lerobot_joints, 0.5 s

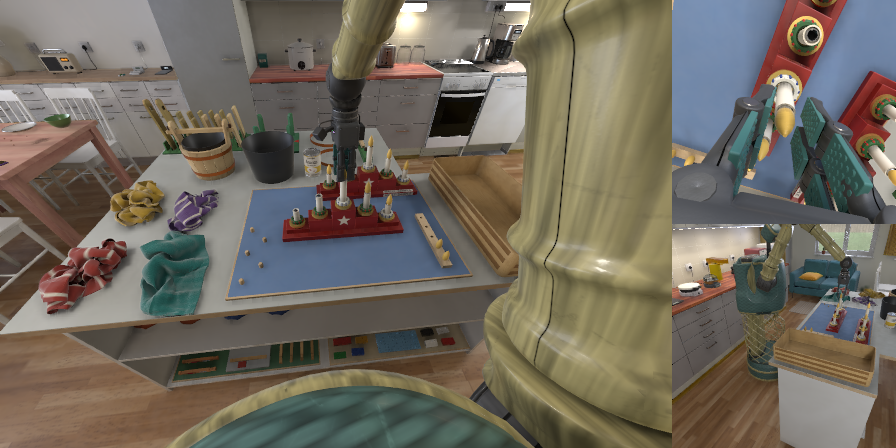R joints 158 -1 -5 109 3 -49 91, 687 -257 234, 0 -1 -100, 99 -12 0, 27. Torso joints 559. Base. Head -20 43. Camera 128 -29 592, 69 -25 -68, -34 -94 0
{"j1.pos": 157.5, "j2.pos": -1.2, "j3.pos": -4.8, "j4.pos": 108.8, "j5.pos": 3.3, "j6.pos": -48.8, "j7.pos": 91.0, "grip.pos": 24, "t1.pos": 558.7, "forward.pos": 0.0, "left.pos": 0.0, "turn_left.pos": 0.0, "pan.pos": -20.1, "tilt.pos": 43.0}

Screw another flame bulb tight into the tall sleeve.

{"j1.pos": 157.2, "j2.pos": 13.7, "j3.pos": 7.1, "j4.pos": 108.7, "j5.pos": -20.0, "j6.pos": -51.0, "j7.pos": 46.7, "grip.pos": 24, "t1.pos": 559.0, "forward.pos": -0.1, "left.pos": 0.0, "turn_left.pos": 0.0, "pan.pos": -20.0, "tilt.pos": 43.0}
